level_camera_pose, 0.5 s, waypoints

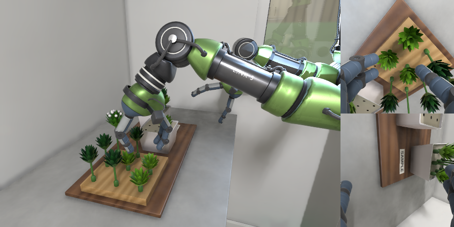R 145 271 750, -69 72 11, -71 -70 11, 126, tips 0 -75 146, 12 74 147, -12 74 147. L -62 252 435, -5 99 13, -93 0 -37, 51, tips 0 34 146, 12 -34 147, -12 -34 147. Base. Camera 1216, 0 37 93, 100 0 0
R536568437431572511429430511126t500500500i500500500m500500500 L484563359495599513407500463051t500500500i500500500m500500500 B500500500

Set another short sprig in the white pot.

L482568351495599513407500463051
